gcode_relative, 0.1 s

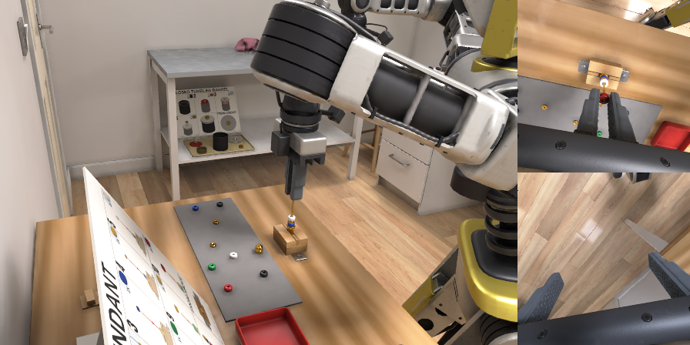R 308 -349 207, 0 0 -100, 0 100 0, 110. L 347 55 119, 1 1 -100, -61 79 0, 13. Base. Camera 230 778 506, 22 -87 -44, -96 -26 4

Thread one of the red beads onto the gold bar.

T2 G91 G1 X0.0 Y-0.1 Z-11.6 A0.0 B0.0 C0.0 S0.4
